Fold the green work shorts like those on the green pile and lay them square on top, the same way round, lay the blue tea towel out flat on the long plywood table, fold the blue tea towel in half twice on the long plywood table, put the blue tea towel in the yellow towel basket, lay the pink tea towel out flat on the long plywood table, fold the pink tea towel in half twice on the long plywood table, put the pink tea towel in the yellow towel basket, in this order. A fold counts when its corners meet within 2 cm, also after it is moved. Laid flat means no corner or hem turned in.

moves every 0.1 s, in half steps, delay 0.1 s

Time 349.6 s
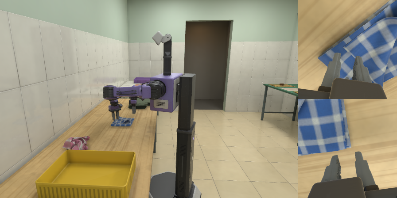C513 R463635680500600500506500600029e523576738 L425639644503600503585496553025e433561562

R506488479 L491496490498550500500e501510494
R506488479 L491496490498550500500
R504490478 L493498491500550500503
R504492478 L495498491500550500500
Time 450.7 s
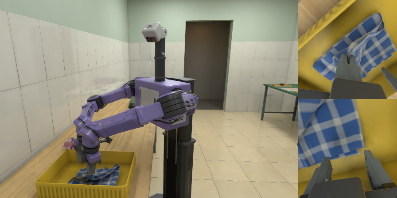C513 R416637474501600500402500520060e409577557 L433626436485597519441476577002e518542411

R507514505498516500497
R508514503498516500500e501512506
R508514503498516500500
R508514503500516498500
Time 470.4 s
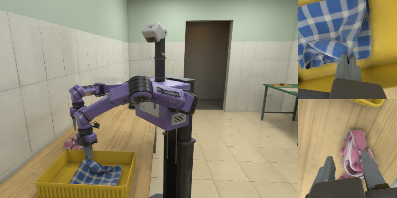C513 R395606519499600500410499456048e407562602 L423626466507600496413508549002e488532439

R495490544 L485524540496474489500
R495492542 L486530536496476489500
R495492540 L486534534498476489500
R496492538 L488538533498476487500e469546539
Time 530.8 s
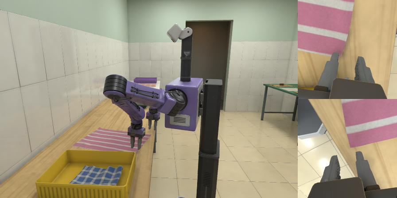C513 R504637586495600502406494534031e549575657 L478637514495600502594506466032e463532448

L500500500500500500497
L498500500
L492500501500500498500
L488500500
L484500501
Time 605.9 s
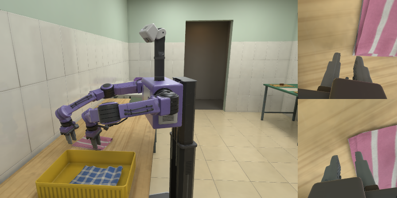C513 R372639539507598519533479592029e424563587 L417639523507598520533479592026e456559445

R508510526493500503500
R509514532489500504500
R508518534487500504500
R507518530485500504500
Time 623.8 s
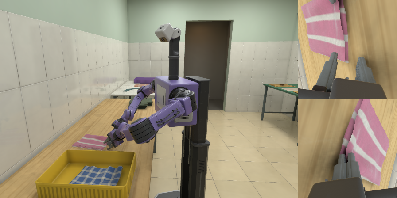C513 R426646563438568460443426463004e486582661 L430642531439567542555574462035e491574434

R506506503500510500500
R504506503500510500500
R502504500500510500500
R500504500500510498500
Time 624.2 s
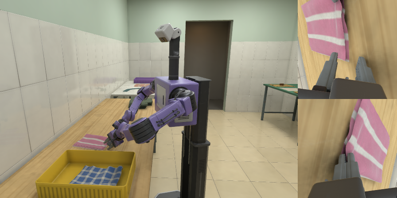C513 R427647564436567463442426466003e486583660 L430642531439567542555574462035e491574434

hold
hold
hold
hold
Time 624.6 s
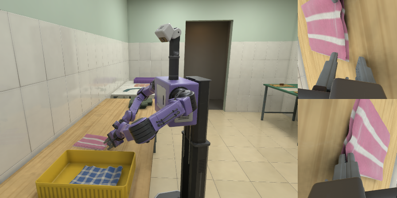C513 R427647564435567465441426468003e486584660 L430642531439567542555574462035e491574434

R500500500
R500496500
R500488500501502496500
R498480500
R498472498503502496500
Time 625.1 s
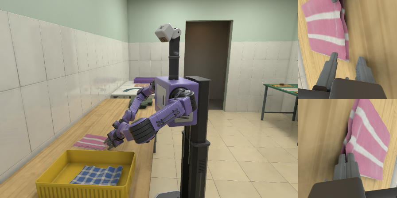C513 R427646564435568466440427468003e485584660 L430642531439567542555574462035e491574434

R499470496503502496500
R499470494503502496500
R497470493503504496500
R497470491
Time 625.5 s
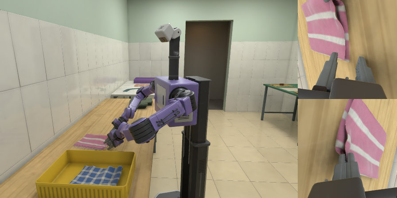C513 R427641563436570468438429468003e484583659 L430642531439567542555574462035e491574434

R495472491503502496500e493504495
R495472491503502496500
R495476491
R497480491501502496500
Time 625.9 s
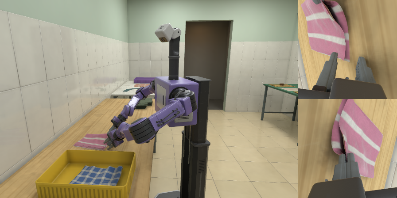C513 R426637562437571469436430468003e483583659 L430642531439567542555574462035e491574434

R497484493
hold
hold
hold
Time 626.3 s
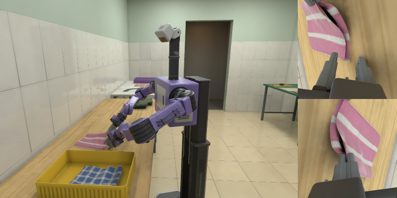C513 R426635561438572470435431468003e482583658 L430642531439567542555574462035e491574434

hold
R498496498 L499500504502498500500
R499492496 L499500508504494499504e504518503
R497486493502500498500 L499500516509486495500e501524508
R495482493 L498500522513480494500e499532516
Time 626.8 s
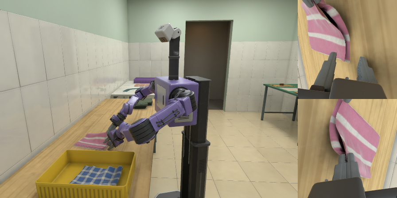C513 R425634560438572470435431468003e481583658 L430642532439567542556574463039e491575435

R495478491503500496500 L499500528516476491500e496534522
R495478491 L497498532518474491505
R495480491 L497500532518472489500
R495484493500500498500 L497500532518470489503
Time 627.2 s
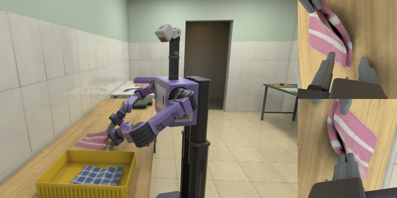C513 R425631559439574470434432468003e480583657 L430642536437566540563574477044e491580437

R497490495 L497500532518470489500
L499500532518472491500
L498500526514478492500
R500498500 L499500518511484496500
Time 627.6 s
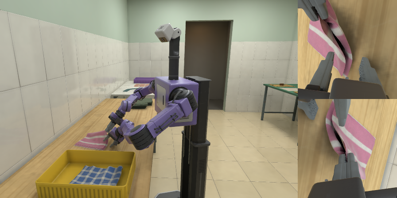C513 R424629558440574470433433467003e479583656 L429642541435567536570571494047e490586442

hold
hold
hold
hold
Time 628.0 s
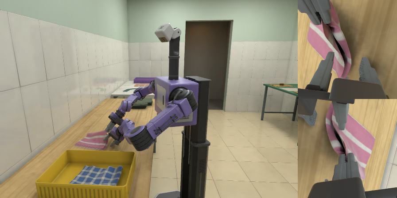C513 R424629558440574470433433467003e478583656 L429642543434566535571570501047e489588445

hold
L500498502502498498503
L498498502503496496510
L496496501507492495500
L492494501511488494507
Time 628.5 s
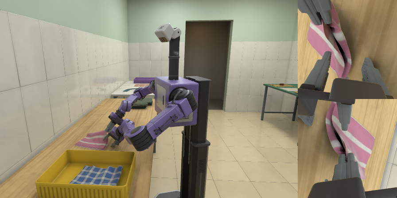C513 R424629558440574470433433467003e478583656 L429642543434566535571570502057e489588445

L489492502514486492500
L486494502516484491508
L483494503516482491500
L481496503516482491500
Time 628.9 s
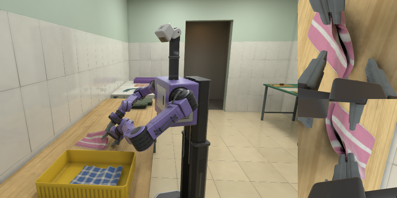C513 R424629558440574471433433467003e478583656 L428641543434567535574567511072e489589445

L481496505
L479498506507492495500
L478498508
L476498510e493504515
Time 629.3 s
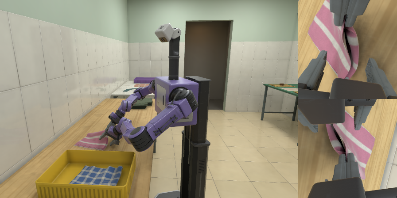C513 R424629558440574471433433467003e478583656 L424640544435567534575562521072e489589447

L474498512
L473500514
L478500512
L484500509
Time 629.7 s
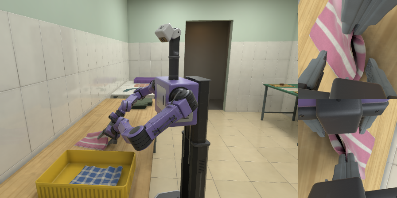C513 R424629558440574471433433467003e478583656 L421640545435568534576562522072e488590450

hold
hold
L498500500
hold
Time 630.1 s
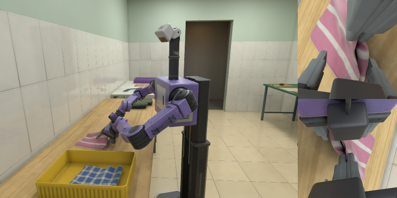C513 R424629558440574470433433467003e478583656 L419640547435568534575562522072e487590451

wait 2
L500500500500502502500
L498500498497504504495
L497500493495508505500
L497500491491510507493
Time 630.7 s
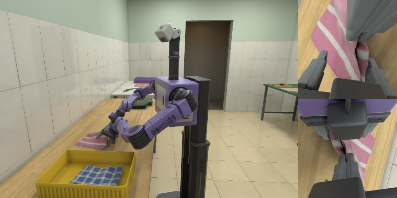C513 R424629558440574470433433467003e478583656 L418640546434567535575563521067e487590451

L496502489488512508500
L496502487488514510496
L496502485488514510500
L496502485488516510496
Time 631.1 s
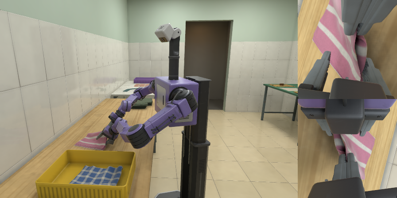C513 R424629559440574470433433467003e478583656 L418641544434566535573568511060e486587449

L496504485486516510500
L495504483486516510495
L497506483484516509500
L497504483484516511497
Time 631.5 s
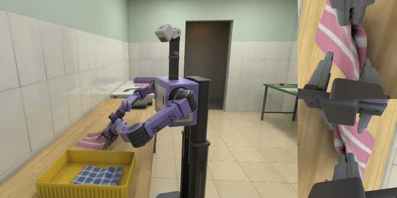C513 R424629558440574470433433467003e478583656 L417641542433565536570571501051e486586448

L497504483484514511500
L497506483486514510500
L496504485488510508500
L498504487493508505500
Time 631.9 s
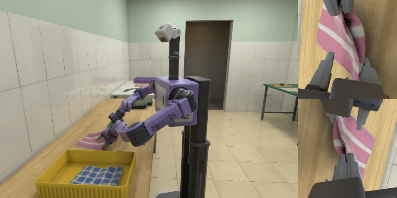C513 R424629558440574470433433467003e478583656 L417642539432564536565575489048e486583446

hold
L500500498498502502497
L500500500
hold
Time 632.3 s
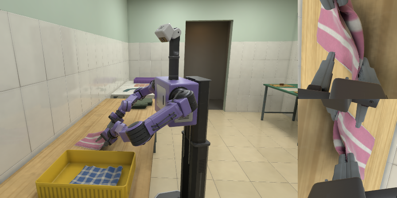C513 R424629558440574470433433467003e478583656 L416642539432564536564576486045e486583445

hold
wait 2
R500502498 L502500500500500498495
L504502499503498496488
R501506496500502500500 L504504499
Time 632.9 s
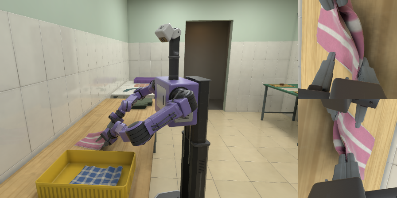C513 R424629558440574470433433467003e478583656 L416642539432564536564576486033e486583445

R499508494 L507506497505496497493
R499508492500502498500 L507506497505496497500
R499508492500502498500 L507506497507494497493
R499508492 L507506497
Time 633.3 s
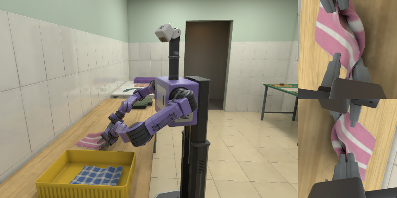C513 R424630557440574471433433468003e478584655 L417643538433565536566575489019e487583445

L507506497507494497493
R498504498500502500500 L507506497
R500502498 L508508499505494497496e508516499
L508508499505494497500e511518498
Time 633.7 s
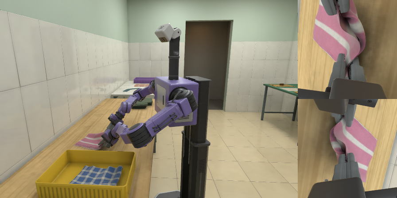C513 R424631557440575472432433469003e477585654 L419644538433564536567574493006e488585444

L508508499505494497495
L506506499507496497500
L506506499507496497500
L504502499507496497500
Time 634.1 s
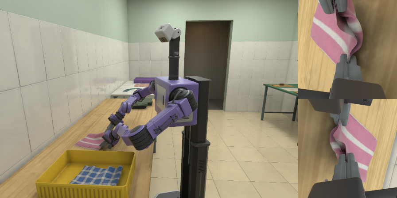C513 R424631557440574472432433469003e477585653 L420645538433565536568573497004e489587444

L504500501504496499500
L502500500502496498500
hold
hold
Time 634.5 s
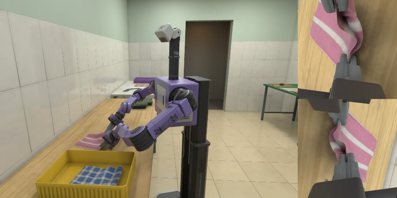C513 R424631557440574472432433469003e477585653 L420646538432564536569572500004e490588444

hold
L500498500
R500500502502502500500 L500496500
R500500502502504500500 L500490498498502498500
R500498502502508500500 L500486498496502497500
R499498504502510500500 L498480498495504495500
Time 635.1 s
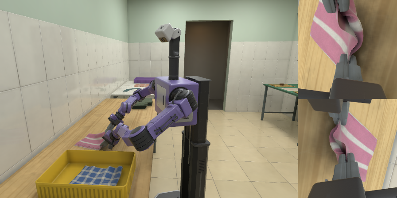C513 R424631557439575473432433469003e477586653 L420645538433565536569572500004e490588444

R499496506502512500500 L498474498493504495500
R499494508502516502500 L496468497491506492500
R499492508504518503500 L494460497491506492500
R498490510504522503500 L492454499490508490500
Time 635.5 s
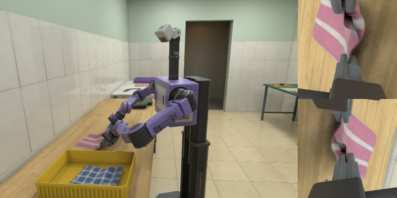C513 R424631557438575477431433472003e476587652 L420642537435567535571570496004e488583443

R498488510504524501500e492522478 L492450499490508490500
R498484512504524501500 L490446500488510490500
R498480512504524501500 L490444500488510488500
R498478512504524501500 L488442500488508488500e480448511
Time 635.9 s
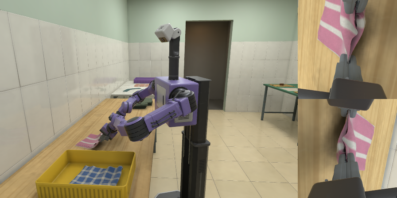C513 R423629559434574487428433481003e475590649 L418633537441573534574566488004e484573444

R496476511502522500500 L488442500488508488500e482452513
R494468511497516495500 L486442502490506486500e484452513
R490460510492510488500 L483440503491504484500e483452517
R486450512489506484500 L483436507493504483500e482454523
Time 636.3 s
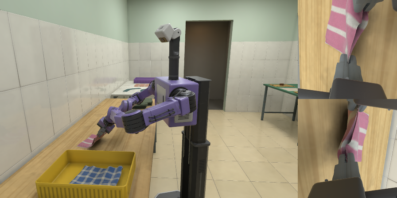C513 R423625561434575494426433488003e473591647 L416626537446578531578560482004e481567445

R482440511485504483500 L482434509493504483500
R478432510485502483500 L480434511493504481500
R476426510485502483500e486444520 L480434511493502481500
R476426510485502483500 L480434511493502481500
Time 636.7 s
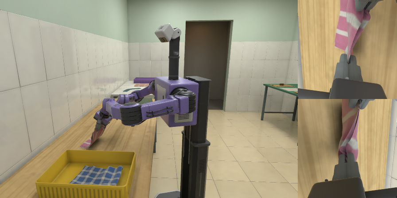C513 R420617562440579490421439494003e472586649 L413616538454584529582552478004e479560449

R476426510485502481500e487440518 L480432511493502483500
R478430510485502481500e488442512 L478432508495502483500
R478432508487504480500 L478434508493504483500
R478434508487504480500 L478434508493504481500
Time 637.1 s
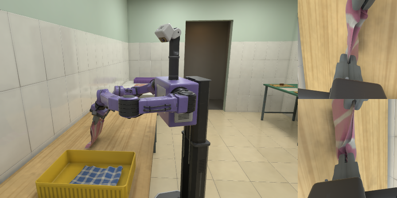C513 R416604564449584483415448500003e469575651 L410604540464590526587542475004e476552457

R478434508487504480500e487452504 L478434508493504481500e487472551
R483432507487504480500 L483434507493502481500
R485430506487502482500 L487432506495502483500
R489430502490502486500 L491430503496502487500
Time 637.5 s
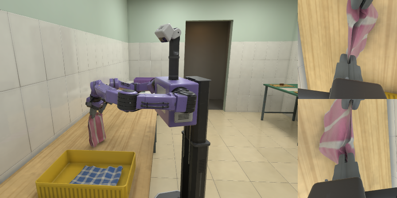C513 R413594565458588478410458505003e467568652 L406594541474594523591532472004e474547465

R492428501495500491500 L493428503497502491500
R494428501497500493500 L494428501
R496426501e484474487 L494426501499502496500e501470529
R496428501e484476485 L496426501499500496500e501472531
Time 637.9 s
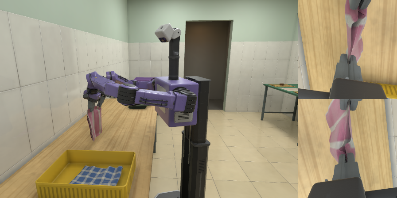C513 R412585566462589476408462507003e466565650 L405585542479595522592527471004e474543469

R498430502500498498500e483476483 L498430502499500496500
R498436502500498498500 L498436502
R498442502 L498444500
R500452500498500498500 L500452500
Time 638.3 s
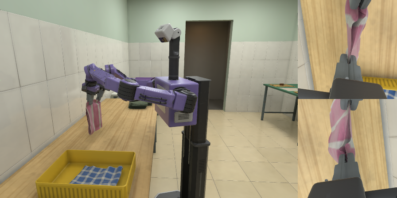C513 R411574566464590475407464506003e463561648 L405574542481596522592525471004e474539473

R500462498 L500462498500500498500
R500472500 L500472498
R500482500 L500480500
R500490500
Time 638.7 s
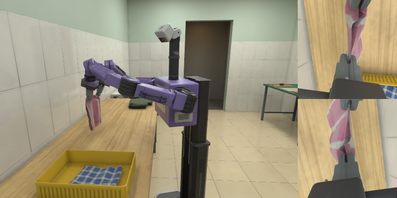C513 R411567566464590474407465506003e462557647 L404567542482596522593524471004e475535475

hold
hold
hold
hold
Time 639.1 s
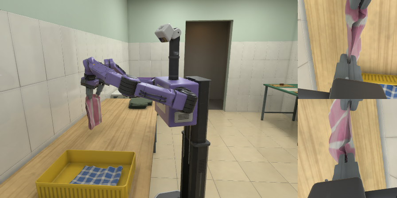C513 R411566566464590474407465506003e462557647 L404566542482596521593524471004e475535476

hold
hold
hold
hold
